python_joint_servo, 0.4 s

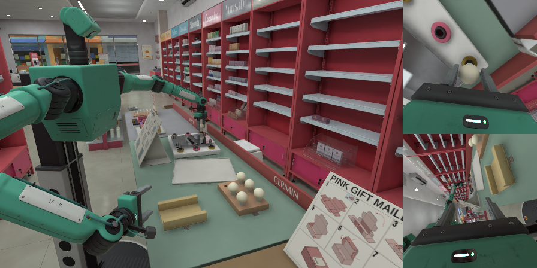R joints 54 86 -98 105 3 56 -46, 412 -349 183, 22 96 -16, 0 -17 -99, 74. L joints 73 73 -104 46 108 -66 117, 484 814 90, -1 0 -100, 54 84 -1, 54. Torso joints 754. Base. Camera 646 -1005 618, -8 95 -30, 100 8 -2
right.servo_j([0.945, 1.504, -1.705, 1.825, 0.051, 0.981, -0.806])
right.gripper.move(0.074)
left.servo_j([1.275, 1.269, -1.812, 0.799, 1.890, -1.147, 2.043])
left.gripper.move(0.054)
torso.move(0.754)
base.move(0.000, 0.000, 0.000)

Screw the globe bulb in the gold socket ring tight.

left.servo_j([1.270, 1.269, -1.804, 0.798, 1.889, -1.149, 2.255])
left.gripper.move(0.049)
